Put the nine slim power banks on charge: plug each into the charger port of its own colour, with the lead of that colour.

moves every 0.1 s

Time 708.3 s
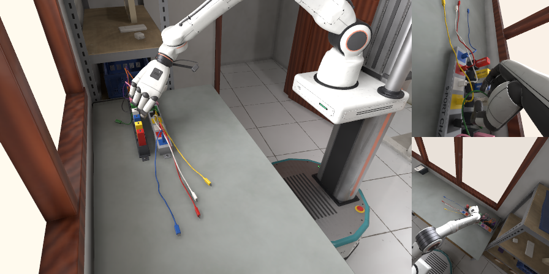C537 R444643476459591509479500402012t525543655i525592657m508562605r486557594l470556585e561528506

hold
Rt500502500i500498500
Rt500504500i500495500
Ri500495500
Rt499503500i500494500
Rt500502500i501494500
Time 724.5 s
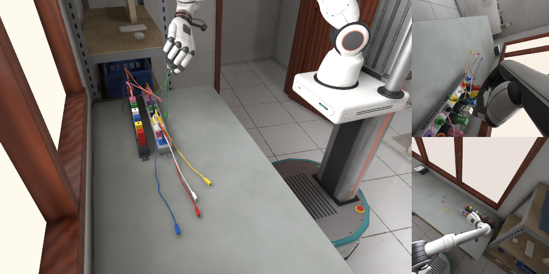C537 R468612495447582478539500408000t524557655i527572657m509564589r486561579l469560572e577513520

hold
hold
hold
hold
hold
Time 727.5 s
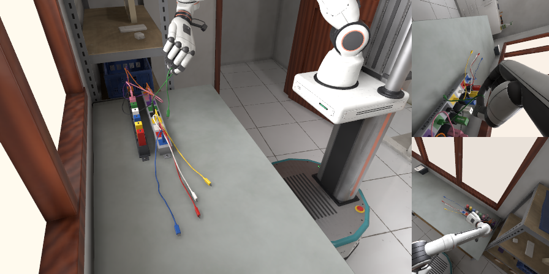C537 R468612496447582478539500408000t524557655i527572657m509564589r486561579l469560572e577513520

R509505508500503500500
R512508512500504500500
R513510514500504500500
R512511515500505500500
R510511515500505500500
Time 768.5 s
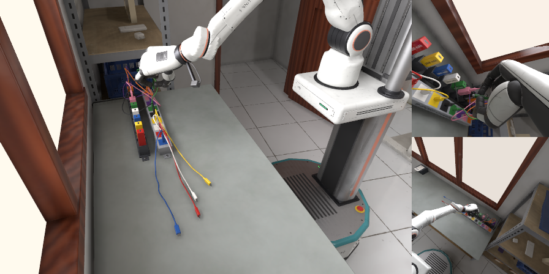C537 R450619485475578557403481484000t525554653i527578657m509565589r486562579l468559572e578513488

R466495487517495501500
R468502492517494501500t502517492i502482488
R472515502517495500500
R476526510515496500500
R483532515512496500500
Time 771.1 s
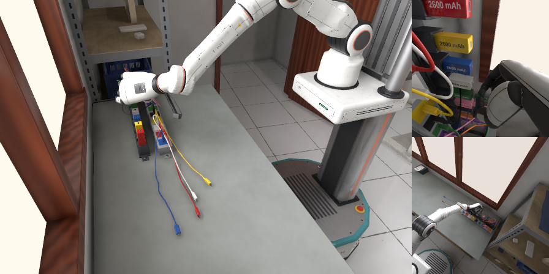C537 R430634489467552579406493466000t525554654i526578657m509564589r486561579l469560572e560537481

R501502502500500502500t502511496i503488493
R501502502501500502500t502513494i503486491
R502503501504500503500t502515493i503484490
R503504500506500504500t503516493i503482489
R503505500506501504500t504517492i504481488
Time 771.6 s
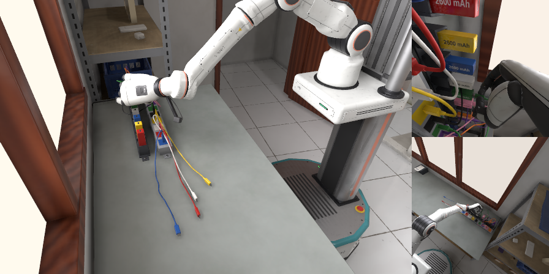C537 R430634489465547581407490465000t524554654i526578657m509565589r485561579l468560572e560539480

R502505500504501504500
R502505500502500502500
hold
R502504501501500500500
hold
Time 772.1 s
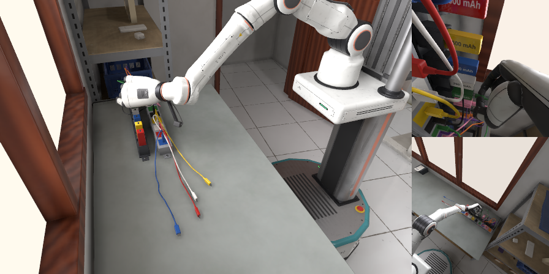C537 R430634489463542583407488465000t524554654i526578657m509565589r485561579l468560572e559541479

hold
R501501501500500497500
R500498501499500495500
R500496502495500495500
R500494502491499495500
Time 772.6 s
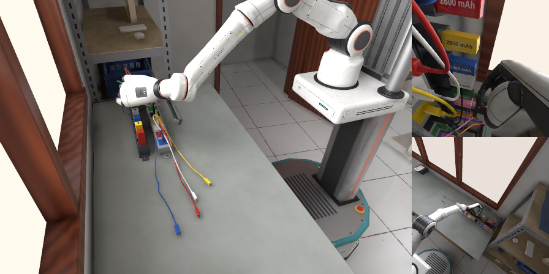C537 R430634489466547582406492466000t525554654i526578657m509565589r485561579l468560572e560539480

R500494503487499494500t503515493i504483489
R499495504486500495500t503513494i503485490
R499496503490500497500t503515493i504483489
Rt503517492i504481488
Rt503515493i504483489
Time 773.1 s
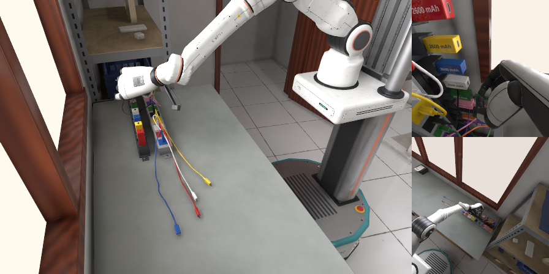C537 R430633489469562572406493466000t525554654i526578657m509565589r485561579l468560572e561534485

R501500501t503511496i503487492m500500499r500501499
R501500501501500501500t502506498i502491495l500500499
R502500501504500502500
R502500500506500504500l501500500
R501501499507501504500m500500501r500500501
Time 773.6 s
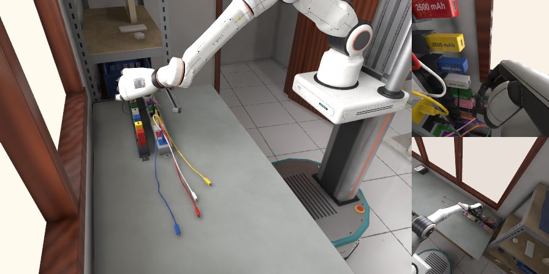C537 R430634489468559574406492466000t525554654i527578657m509565588r485562578l468560571e561535484

R501502499507500503500
Rl501500501
hold
hold
hold
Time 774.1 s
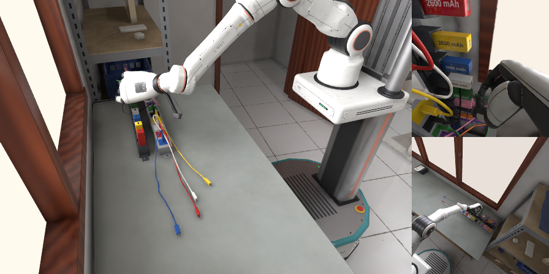C537 R430634489466552578407491465000t525554654i527578657m509565589r486562579l469560572e560537482

R501500501501501500500
R501500500502501500500
R500501500503500501500
R500501501503500501500
R501501501502500501500t502508497i502490494
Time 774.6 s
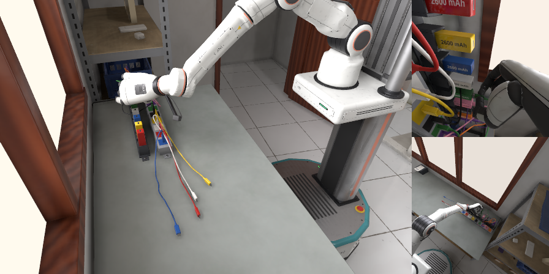C537 R430634489466549580406492466000t525554654i527578657m509565589r486562579l469560572e560538481

R501501501502500501500t502510496i502488493
R501502501503500501500t502512495i502486492
R501503500503500502500t502513494i503485490
R502503500503500503500t503515493i504483489
R502504500502500503500t503517492i504481488
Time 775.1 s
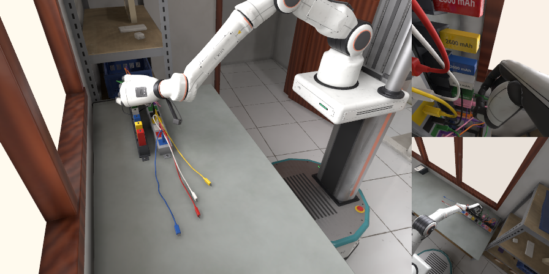C537 R430634489465544582407490465000t524554654i526578656m509565589r486562579l469560572e559540480

R502503501
hold
R502503501501500500500
hold
hold
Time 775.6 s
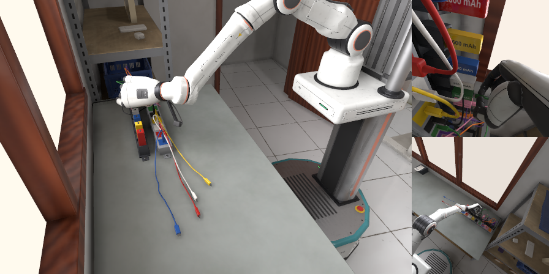C537 R430634489464542583407489465000t524555654i527578657m509565589r486562579l469560572e559541479

R501502502
hold
R502502502500500501500
R503503502500500502500
hold
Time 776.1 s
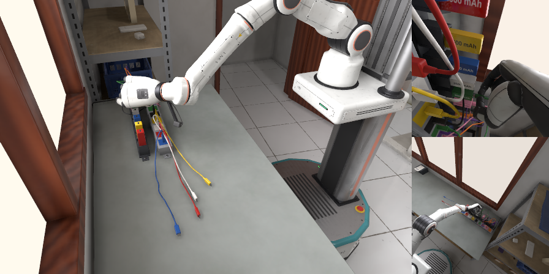C537 R430634489463542583407488465000t524555654i527578657m509565589r486562579l469560572e559541479

R503503501501500501500
hold
hold
R502504501501500499500
R502504501503500499500t505521490i505477484
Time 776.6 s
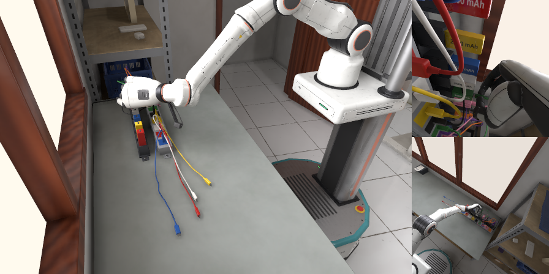C537 R430634489463540584407487465000t524555654i527578657m509565589r486562579l469560572e559542479

R502505501t505522489i505476483
R502505500502500500500
R502505501
hold
hold
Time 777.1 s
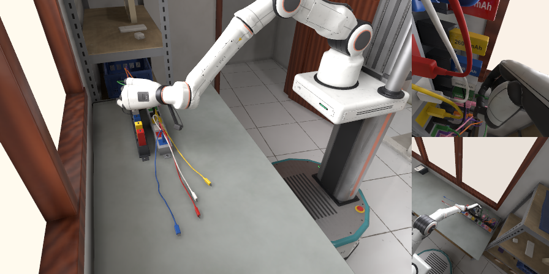C537 R430635488462537585407488464000t524555654i526578657m509565589r486562579l469560572e558543478

R502506502
R502507502499500500500
R502508503
R503508503
R503509502
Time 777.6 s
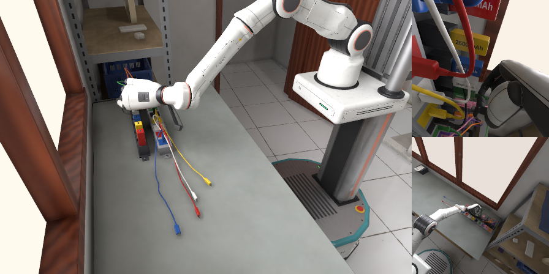C537 R430635488462538584407487464000t523555653i526578657m509565589r486562579l469560572e558543478

R503508502
hold
hold
R502505502t503511495i503486492
R502503501t501500500i500499500
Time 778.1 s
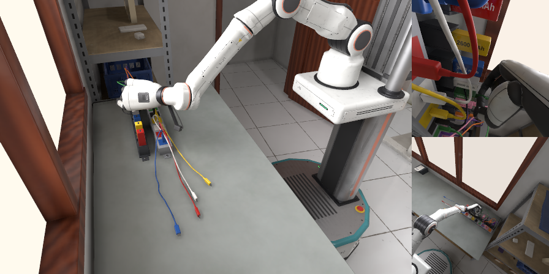C537 R430636488462538584407487464000t523555653i526578657m509565589r486562579l469560572e558544478

R502501501t500499500i500501500
R501500501501500500500t500498500i499502500
R501498500t500498500
R502498498t501497500i500502500
R502498497t501497500i500503500
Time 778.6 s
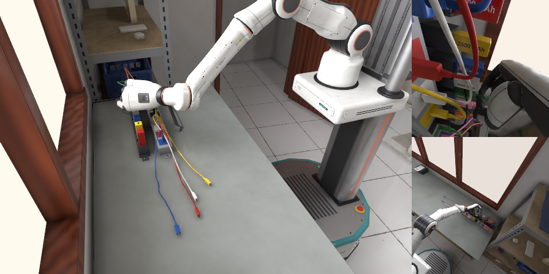C537 R430636488462538585407488464000t523552654i526581657m509565589r486562579l469560572e558544478

R502498496t500498500
R503497495t499500500i500502500m500499502r500499501l500499501
R504494493t500499500i499502499m500499507r500497505l501498505
R508485486t501496500i499504499m500497511r500495506l502496506
R512476477498500500500t501496501m499498511r500498508l501499506
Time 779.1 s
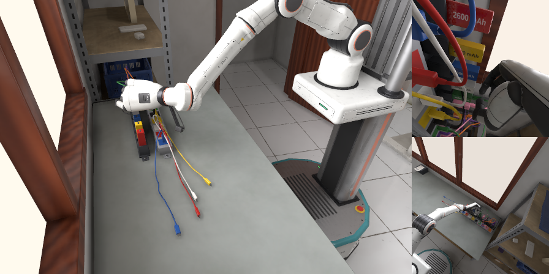C537 R432634485462538585407488464003t523550654i525585657m509563594r486559583l469558575e560542476

R519470470495500498500m500498506l500499503
R522472470494499496500m500500503r500500506l500500502
R515482482495500497500m500501503r500500503l500500502
R506494495r500500503l501500502
Rm500501502r500500502l501500502
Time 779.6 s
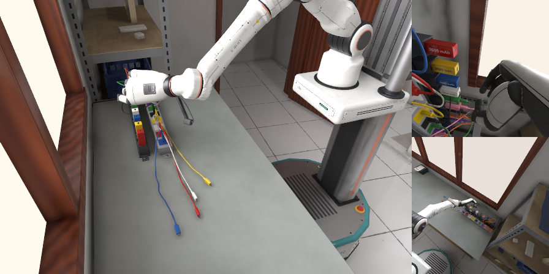C537 R440623472463545581407488464007t524546655i525588656m509561604r486558592l469556581e568532473

R500499501500500500500l501500502
Rl500500502
Rl500499502
R503498499499500500500
R515493488493498498500
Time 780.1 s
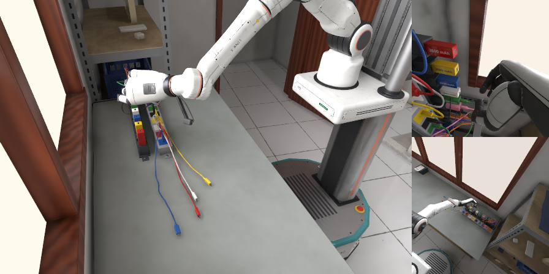C537 R440623471463547580407488464008t524546655i525588656m509562605r486557594l469555584e568531473

R528487475487497496500
R534484470484496495500
R533488472483495495500
R529491475483495497500
R526493476483494498500
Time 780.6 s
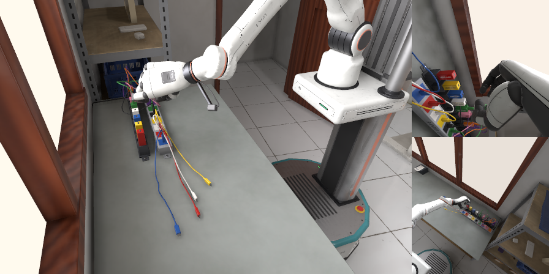C537 R457618454459570559410482460008t524546655i525588656m509562605r486557594l469555584e582515477

R523497478483494498500
R520501479482494497500
R516506479482494497500
R512509480482494497500
R510511481483495497500
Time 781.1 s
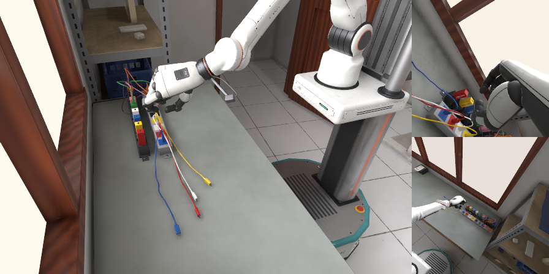C537 R465621440457585530414472457008t524546655i525588656m509562605r486557594l469555584e589508482

R509511483484495497500
R509510484485496496500
R508510485487496496500
R508509486488497497500
R507509487489497497500
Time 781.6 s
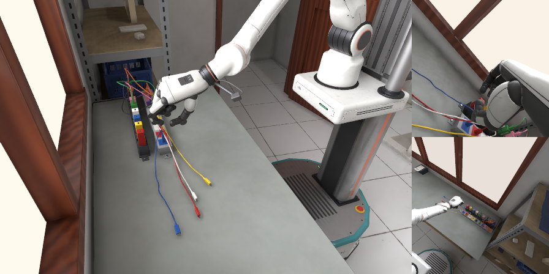C537 R470627430461592506415467458008t524546655i525588656m509562605r486557593l469555584e588508483

R507508488490497496500
R507508488491497496500
R506507488491497497500
R506507488491497497500
R506507488492497496500
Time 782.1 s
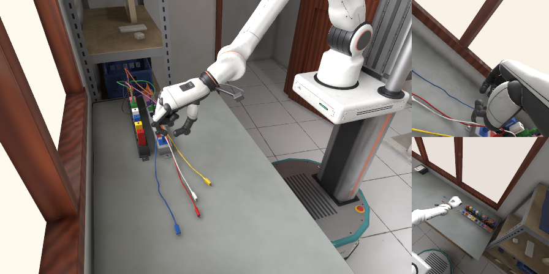C537 R473632422468594489415466459008t524546655i525588656m509562605r486557594l469555584e585510483

R506507488492497495500
R506507489492498495500
R506506489492498494500
R505505488492497494500
R505506489493498494500
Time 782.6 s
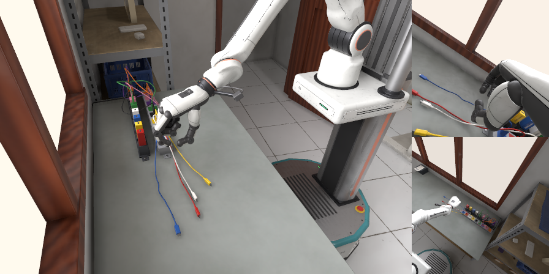C537 R476636415477594476414469459008t524546655i525588656m509562605r486557593l469555584e582513482

R506508489493498493500
R506508488493498492500
R506510489494498492500
R507511489495498492500
R508512488496499491500
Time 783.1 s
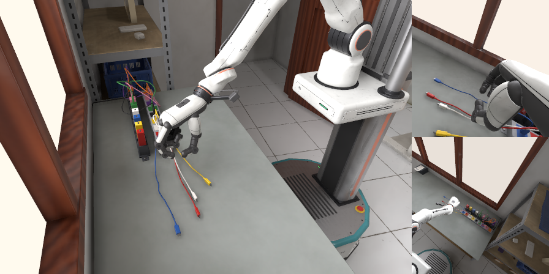C537 R481642407494593465411479459008t524546655i525588656m509562605r486557593l469555584e578517481

R508514488496499490500
R508517488497499490500
R509519489497498490500
R509520489497498490500
R508520491497498490500
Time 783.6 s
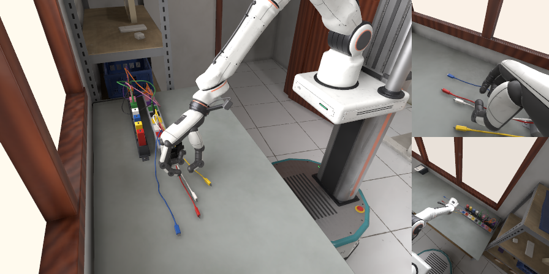C537 R486653400513591460410494457008t524546655i525588656m509562605r486557593l469555584e572524477

R506515492497498491500
R504510495498498493500
R503504498
R502501501
hold
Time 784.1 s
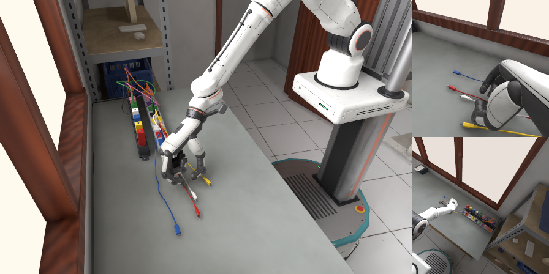C537 R488657398521589459411501455008t524546655i525588656m509562605r486557593l469555584e568529476

hold
hold
hold
R505500493499500500500t500501500i500499500
R510503485499501500500t501506498i501494498m500500498r500500498l501501498
R513508479499501500500t500502499i500499499m499500501r500499500l501500500
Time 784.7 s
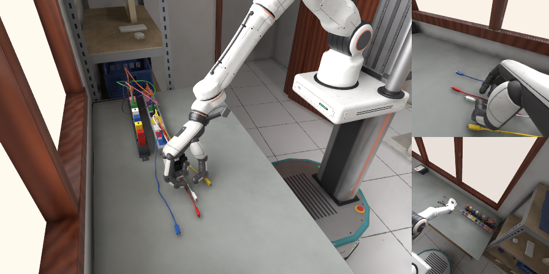C537 R490658395521588458410500456005t525548654i525586656m509562604r486557593l470556584e569529475

R513511479t501506497i501494497m500500498r500500498l501500498
R508512487t500497501i500501501m500500502r500500501l500500501
R503510496t500502500i500497500m500500499r500500499l500500499
R500504501t499497502i499502502m500500502r500500502l500500502
Rr500500501
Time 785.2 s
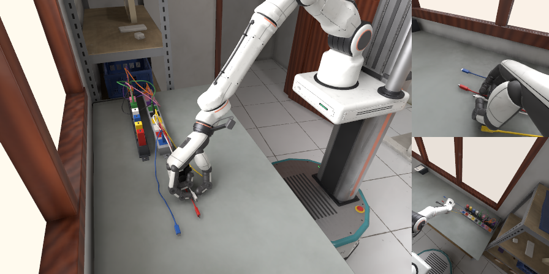C537 R493663389521588458410500456001t525550654i525584656m509561604r486557593l470556583e568533470

R501499501
hold
hold
R500500501
Rt500503500i500497500
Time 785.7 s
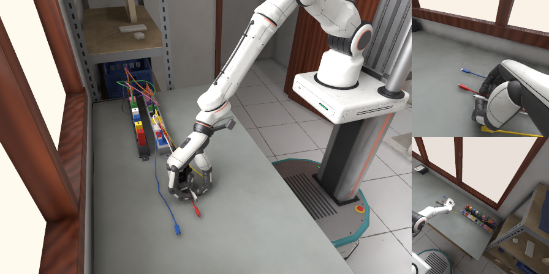C537 R493664388521588458410500456004t524548655i525585657m509561605r486557594l470556585e568533470

Rt500506500i501495500
R501499501i501495500
Rt500504500i501495500
Rt500503500i500495500
Rt500499499i500499499
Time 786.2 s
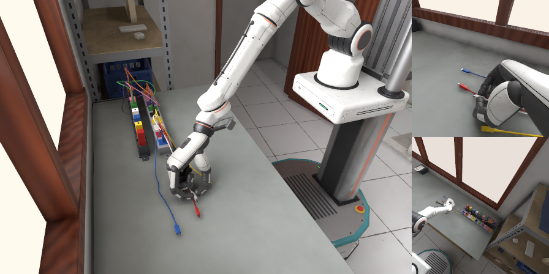C537 R493664388521588458410500456000t524554655i526579657m509561605r486557594l470556585e568533470

Rt501503498i501496498m500500498r500500498l500500498
Rt501506497i501494497m500499495r500500496l501500496
Rr500500496l501501496
R501496501m500500495r500500496l501501496
R500495501m500500495r500500496l501501496
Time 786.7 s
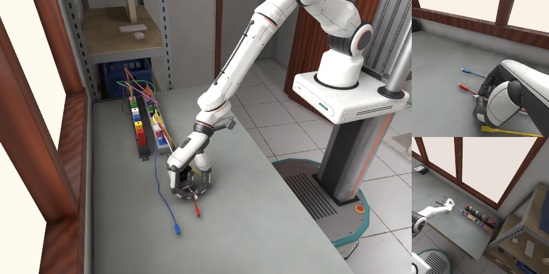C537 R493663388521588457410500456000t524554654i526578657m509561599r486557588l470557579e568533470

R500496501m500500496r500501496
Rm500500496r500501496l500501497
Rm500500496r500501496l500501497
Rm500500496r499501496l500501497
R501498501m500501497r499501497l500501497
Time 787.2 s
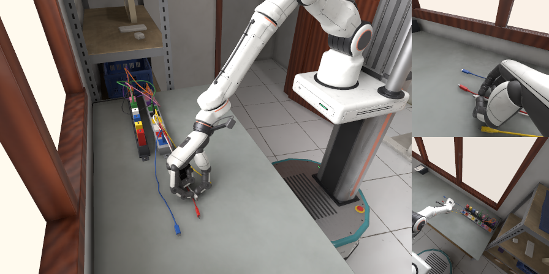C537 R493663388521588458410500456000t524554654i526578657m510561592r486558582l470558574e568533470

R502495501
R504492502m500502498r500502498l500501498
R509491504500496500500
R515494505500493500500
R518499506500491500500m500501499r499502499
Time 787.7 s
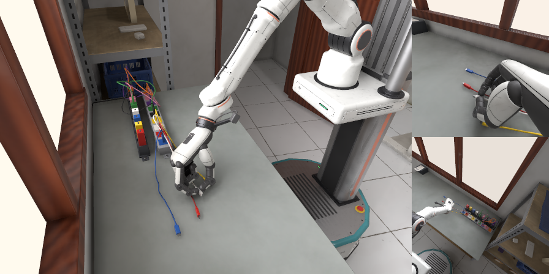C537 R498660390523588459413500450000t524554654i526578657m510563590r486560580l469560572e570530472

R519503505500491500500
R513506504
R507507503
R504505502
R502503501t501504498i501496498
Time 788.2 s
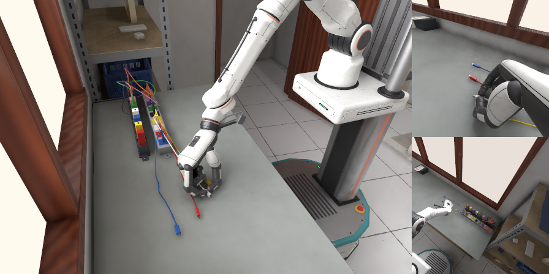C537 R503663391526588461417500445000t524554654i526578657m510564589r485561579l469560572e570530472

Rt500501499i500499499
Rt500499500i500501500
Rt500499500i500501500
Rt500498500i500502500
Rt500497500i499502500
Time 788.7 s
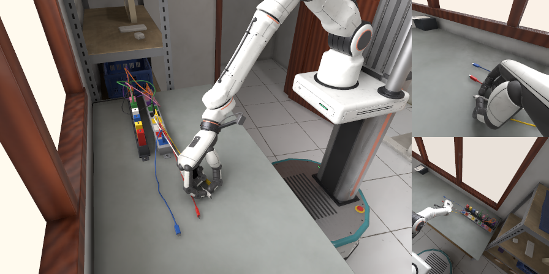C537 R503663391526588461417500445000t524552654i526580657m510564589r485561579l469560572e569530472

Rt500495500i499506500m500499503r500499502l500499502
Rt500497500m500499508
Rm499499508r500497508l501497507
Rm499500509r500498505l501498504
Rm500499507r501496506l501498507
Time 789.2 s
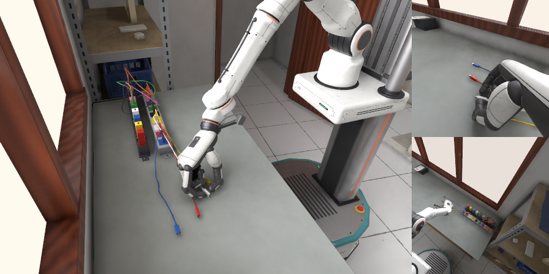C537 R503663391526588461417500445005t524548654i525586657m509562600r486558586l469556578e569530472

Rm500498505r501497505l501499506
Rm500500503
Rm500501503r500500502
Rm500501502r499501502l500500501
hold
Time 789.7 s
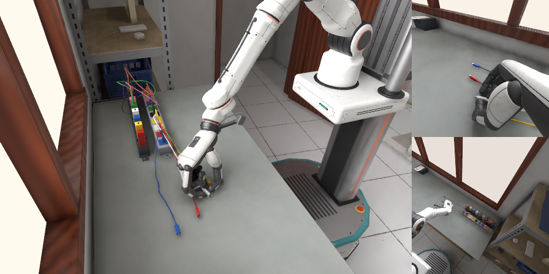C537 R503663391526588461417500445004t524548654i525586657m509562605r486556592l469556584e569530472

R500499503r500501502
R499499504r500501502
R498499505
R499500504
R500501503
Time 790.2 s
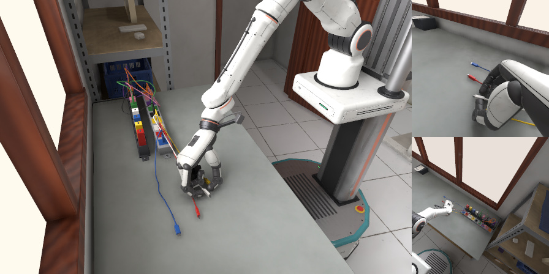C537 R502664392526588461417500445004t524548654i525586657m509562605r486557594l469555584e569530473

R500501502
R500501501
R501501501t500499500
R501501501
R501502501
Ri500499500
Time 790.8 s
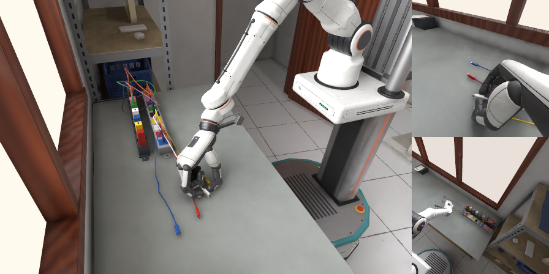C537 R502665392526588461417500445005t524548654i525586657m509562605r486557594l469555584e568531472

R501499501
hold
Rt500500501
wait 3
Rt500504500i501495500
hold
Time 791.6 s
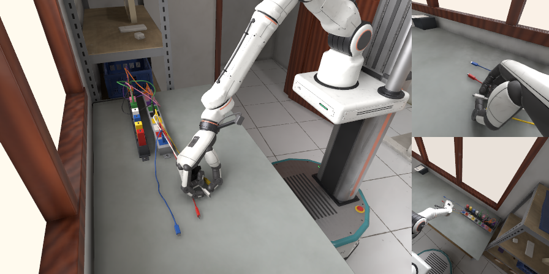C537 R502664392526588461417500445003t525549655i525584657m509562605r486557594l469555584e569531472

Rt500504500i501495500
Rt499503500i500495500
Rt499503500i500495500
Rt500499500i500499499
Rt500503499i501496498m500500499r500500498l501500499
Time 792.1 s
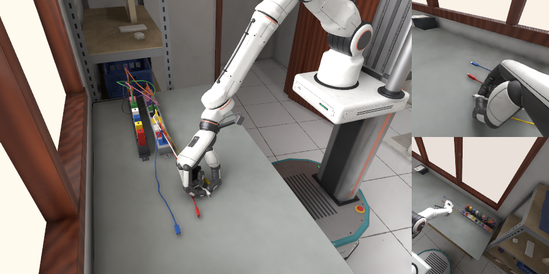C537 R502664392526588461417500445000t525552655i526579657m509562605r486557594l469555584e569531472

Rt500505498i501494497m500500495r500500496l501501496
R500497501t500506498i501493497r500500496
R500494501m500500495r500500496l501501496
R500491501t500504498i500496498m500500496r500500496l501501497
R501488501t500502499i500498499m500500496r500501496l500501497
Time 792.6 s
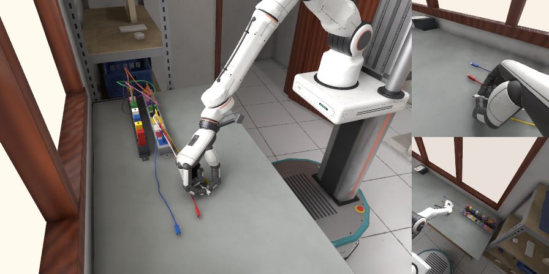C537 R502663392526588461417500445000t524553654i526577657m509562598r486557588l470557579e569530473

R501485501m500500496r500501497l500501497
R501480501r500502498
R501483501m500500499
R500491501500499500500i501497498
Rl500500501
